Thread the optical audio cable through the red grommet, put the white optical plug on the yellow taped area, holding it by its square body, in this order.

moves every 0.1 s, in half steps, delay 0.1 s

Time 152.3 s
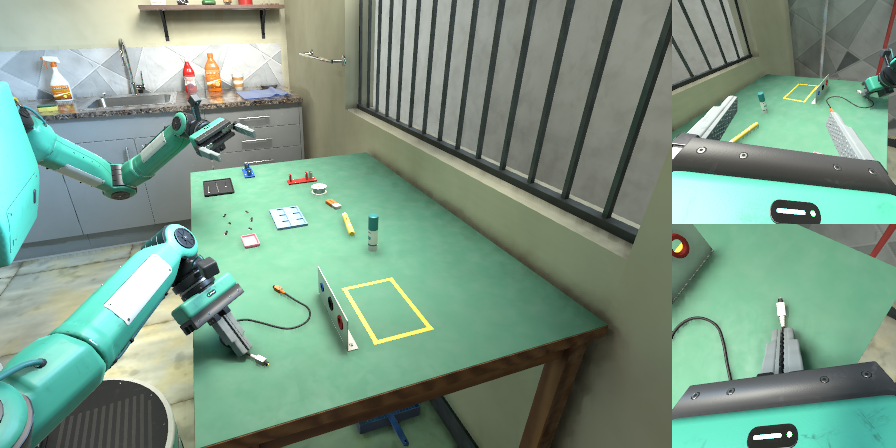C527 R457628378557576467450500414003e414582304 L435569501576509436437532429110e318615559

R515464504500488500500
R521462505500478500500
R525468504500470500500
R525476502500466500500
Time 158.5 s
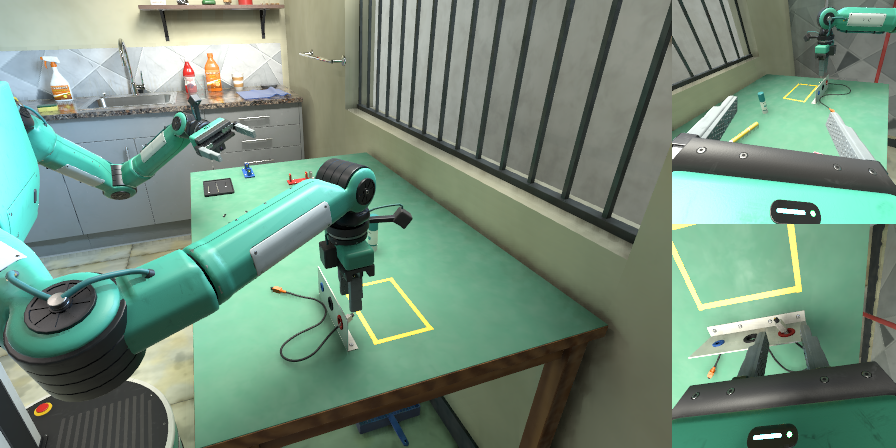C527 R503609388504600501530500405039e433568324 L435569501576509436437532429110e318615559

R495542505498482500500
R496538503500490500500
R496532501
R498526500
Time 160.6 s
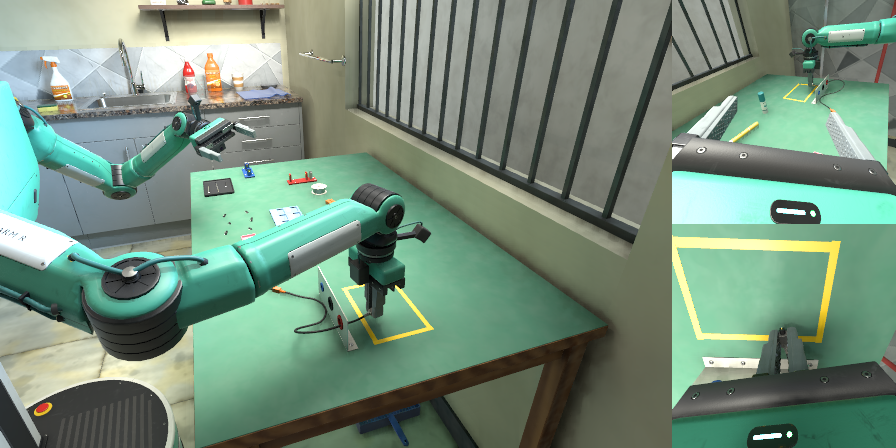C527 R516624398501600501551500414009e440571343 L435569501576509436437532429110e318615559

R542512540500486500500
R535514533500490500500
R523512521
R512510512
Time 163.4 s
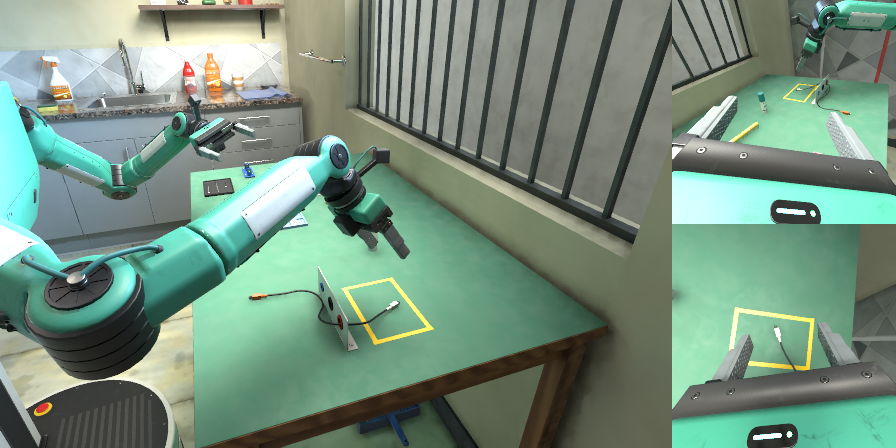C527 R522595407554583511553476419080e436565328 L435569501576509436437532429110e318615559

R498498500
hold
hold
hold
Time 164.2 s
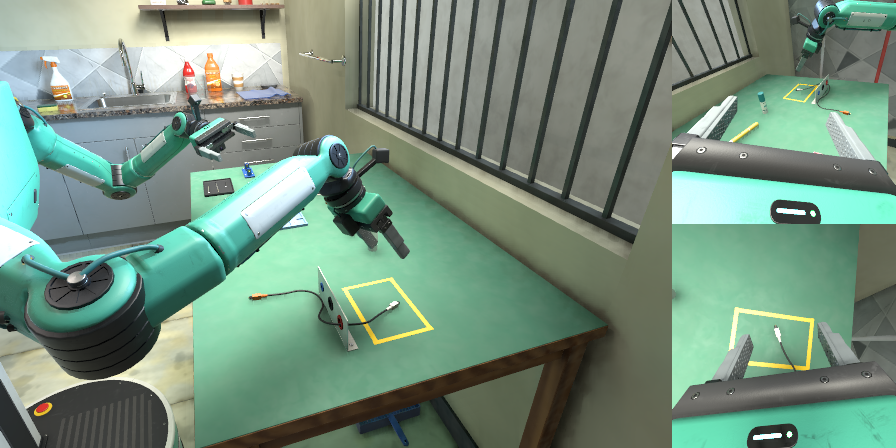C527 R522595408555583511553476419080e436565328 L435569501576509436437532429110e318615559

hold
hold
hold
hold
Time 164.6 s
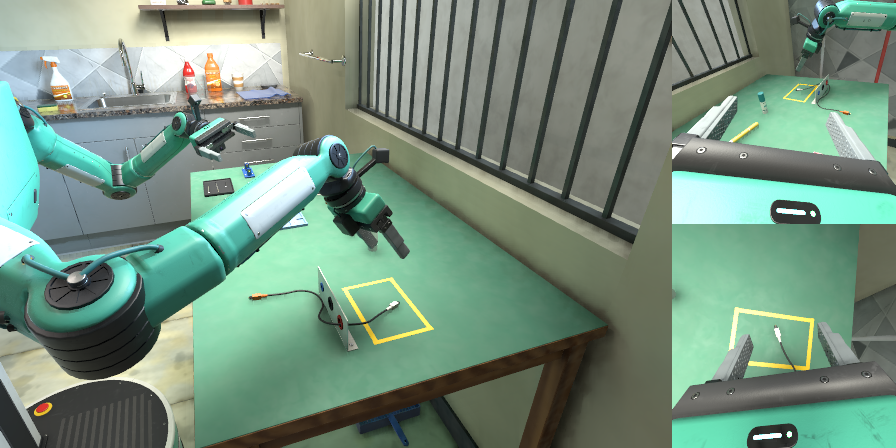C527 R522595408555583511553476419080e436565328 L435569501576509436437532429110e318615559

done
